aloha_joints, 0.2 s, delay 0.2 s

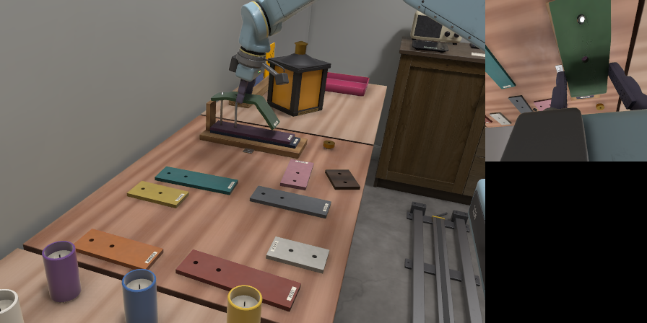R joints 28 62 2 59 -11 57 -45, 698 -308 126, 20 0 -98, 0 -100 0, 56. Torso joints 541. Base. Camera 359 673 459, 28 -85 -44, -94 -34 5
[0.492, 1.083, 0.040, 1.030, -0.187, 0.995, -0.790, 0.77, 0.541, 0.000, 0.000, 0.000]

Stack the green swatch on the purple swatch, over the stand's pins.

[0.494, 1.088, 0.041, 1.035, -0.184, 0.983, -0.788, 0.72, 0.541, 0.000, 0.000, 0.000]
